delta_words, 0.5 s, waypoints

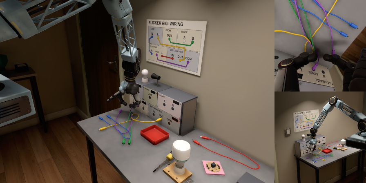R -60 540 1063, -9 99 9, -90 -12 42, 16, tips 0 -20 157, 30 125 157, 0 19 160, -30 125 157. Base. Camera 620, 0 38 92, 100 1 0

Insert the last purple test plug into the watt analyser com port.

R left 51 down 9 away 50 tipnear 1 ccw 9 tipleft 4 open 1t500500500i500499500m500500500r500500500 B500500500
